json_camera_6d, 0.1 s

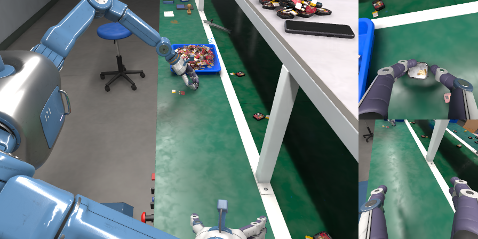R 106 225 607, 28 0 96, 96 1 -28, 126, tips 0 -75 146, 12 74 147, -12 74 147. L 74 -175 1333, 61 62 49, -12 69 -72, 39, tips 0 34 145, 12 -11 146, -12 -34 147. Camera 1448, 0 -79 -61
{"right": {"position": [0.106, 0.225, 0.607], "rotation": [0.008, -1.000, -0.005, 0.960, 0.009, -0.280], "gripper": 0.126, "thumb": [0.000, -0.075, 0.146], "index": [0.012, 0.074, 0.147], "middle": [-0.012, 0.074, 0.147]}, "left": {"position": [0.074, -0.175, 1.333], "rotation": [0.782, -0.380, -0.495, -0.119, 0.688, -0.716], "gripper": 0.039, "thumb": [0.000, 0.034, 0.145], "index": [0.012, -0.011, 0.146], "middle": [-0.012, -0.034, 0.147]}}

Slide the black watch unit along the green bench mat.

{"right": {"position": [0.106, 0.225, 0.607], "rotation": [0.008, -1.000, -0.005, 0.960, 0.009, -0.280], "gripper": 0.126, "thumb": [0.000, -0.075, 0.146], "index": [0.012, 0.074, 0.147], "middle": [-0.012, 0.074, 0.147]}, "left": {"position": [0.074, -0.175, 1.334], "rotation": [0.782, -0.380, -0.495, -0.119, 0.688, -0.716], "gripper": 0.062, "thumb": [0.000, 0.040, 0.145], "index": [0.012, -0.037, 0.147], "middle": [-0.012, -0.038, 0.147]}}
